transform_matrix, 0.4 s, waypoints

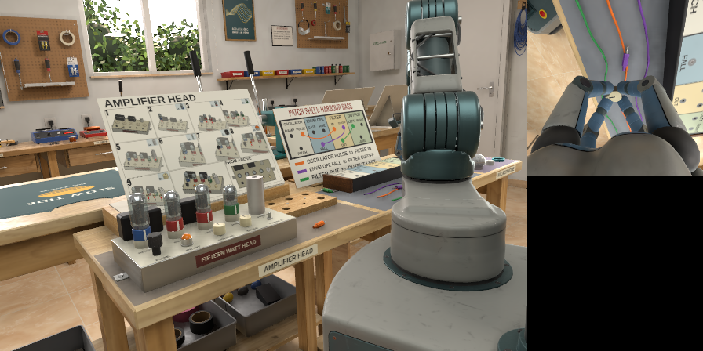R 241 -603 65, 0 0 -100, 27 -96 0, 17, tips 0 -17 157, 17 0 157, 0 19 156, -19 0 157. Base. Camera -31 525 306, 57 -79 -22, -82 -58 -7
matrix: 0.963 0.271 0.003 0.241 0.271 -0.963 -0.004 -0.603 0.002 0.004 -1.000 0.065; gripper: 0.017; thumb: 0.000 -0.017 0.157; index: 0.017 0.000 0.157; middle: 0.000 0.019 0.156; ring: -0.019 0.000 0.157
base: 0.000 0.000 0.000

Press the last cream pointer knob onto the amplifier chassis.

matrix: 0.716 0.698 0.003 0.269 0.698 -0.716 0.000 -0.519 0.002 0.003 -1.000 0.100; gripper: 0.002; thumb: 0.000 -0.006 0.151; index: 0.001 0.000 0.148; middle: 0.000 0.004 0.148; ring: -0.003 0.000 0.149
